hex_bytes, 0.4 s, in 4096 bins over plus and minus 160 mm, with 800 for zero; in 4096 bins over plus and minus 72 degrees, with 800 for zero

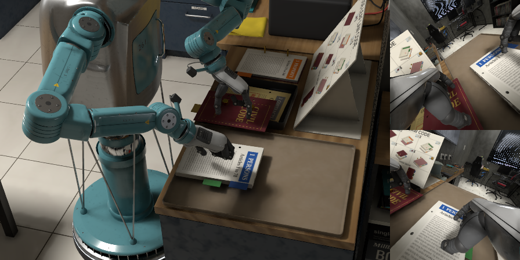R -1 1072 1217, 11 92 38, 96 0 -29, 36, tips 15 12 124, 16 83 126, 7 44 74. L 52 1073 1396, -6 99 -16, -96 -1 29, 49, tips 15 -3 124, 15 -91 125, 6 -44 75. Base. Camera 1143, -3 63 78, 100 5 0

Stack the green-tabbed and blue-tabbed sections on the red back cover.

58B83B73D8038177F7A03800800800800800800800800800AC07EA8BF80180C7EE6C780081E8008007E2800800800800800800800
